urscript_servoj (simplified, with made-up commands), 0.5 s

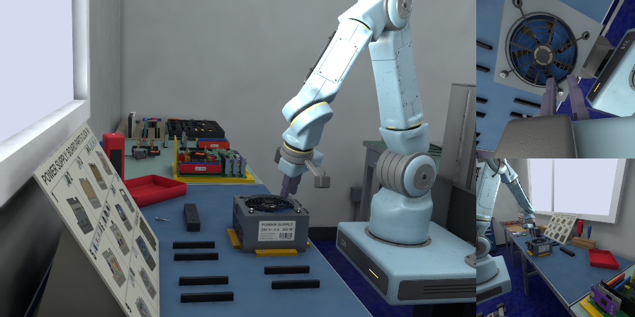R joints -14 14 15 127 -45 58 89, 401 105 126, 6 -32 -95, -82 -56 14, 17. Torso joints 458. Base. Camera 693 1067 411, -18 -96 -21, -98 17 6
servoj([-0.2443, 0.2503, 0.2588, 2.2136, -0.7781, 1.0064, 1.5520])
rq_move(195)
set_torso([0.458])
set_base([0.000, 0.000, 0.0000])

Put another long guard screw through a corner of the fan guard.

servoj([0.1024, 0.3224, 0.3487, 2.0842, -0.4322, 1.1156, 0.9057])
